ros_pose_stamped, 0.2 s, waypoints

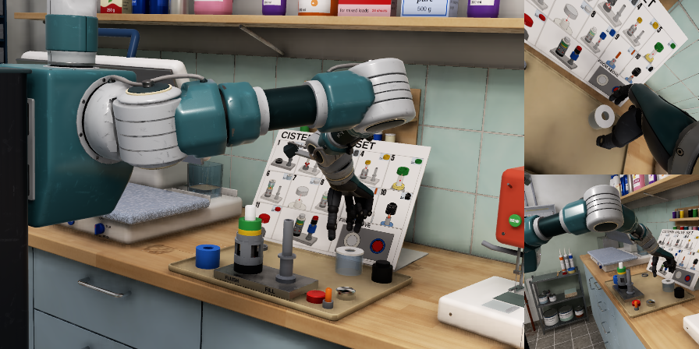R 660 -125 101, 0 0 -100, 100 4 0, 76, tips 15 1 125, 24 92 125, 7 92 125, -10 40 66, -21 40 59. Base. Camera -618 -881 469, 78 60 -17, 61 -79 4
pose: {position: {x: 0.6596, y: -0.1251, z: 0.1009}, orientation: {x: 0.694, y: 0.720, z: 0.001, w: 0.002}}
gripper: {position: 0.0765}
thumb: {thumb_x: 0.0149, thumb_y: 0.0008, thumb_z: 0.1246}
index: {index_x: 0.0241, index_y: 0.0922, index_z: 0.1253}
middle: {middle_x: 0.0066, middle_y: 0.0923, middle_z: 0.1253}
ring: {ring_x: -0.0099, ring_y: 0.0403, ring_z: 0.0658}
little: {little_x: -0.0211, little_y: 0.0395, little_z: 0.0591}
base: {forward: 0.0000, left: 0.0000, turn_left: 0.000}

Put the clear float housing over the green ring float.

pose: {position: {x: 0.6734, y: -0.1345, z: 0.0900}, orientation: {x: 0.692, y: 0.722, z: 0.004, w: 0.004}}
gripper: {position: 0.0764}
thumb: {thumb_x: 0.0150, thumb_y: 0.0008, thumb_z: 0.1246}
index: {index_x: 0.0241, index_y: 0.0924, index_z: 0.1253}
middle: {middle_x: 0.0065, middle_y: 0.0919, middle_z: 0.1252}
ring: {ring_x: -0.0099, ring_y: 0.0401, ring_z: 0.0651}
little: {little_x: -0.0209, little_y: 0.0395, little_z: 0.0592}
base: {forward: -0.0001, left: 0.0000, turn_left: 0.000}
